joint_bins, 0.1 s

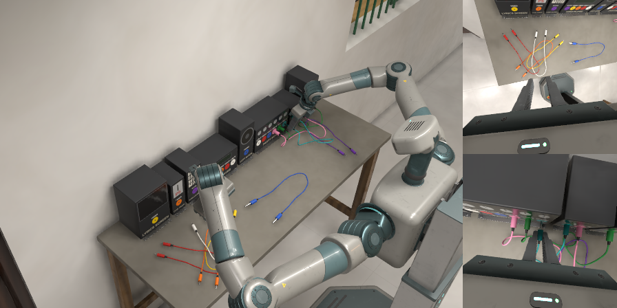R joints 102 45 -111 97 -99 64 -125, 715 -289 58, 33 0 -94, 1 -100 0, 13. L joints 141 80 -108 107 -62 105 -146, 439 474 312, 10 -25 -96, 0 -97 25, 34. Torso joints 627. Base. Camera -281 1228 1580, 48 -54 -69, -73 -68 2

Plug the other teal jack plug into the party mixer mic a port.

127 126 129 124 129 128 125 0 128 128 128 128 128 128 128 68 128 128 128 128
